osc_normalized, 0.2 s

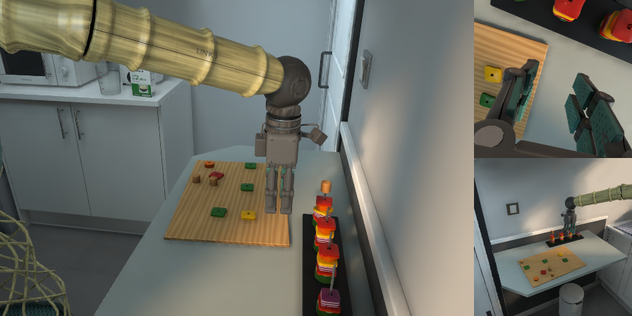R 857 -472 139, 0 0 -100, -30 -95 0, 46. Camera 637 -1072 525, 20 88 -43, 98 -22 1

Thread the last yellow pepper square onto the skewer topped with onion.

[-0.053, 0.257, -0.139, -0.004, -0.001, 0.019, 0.17]
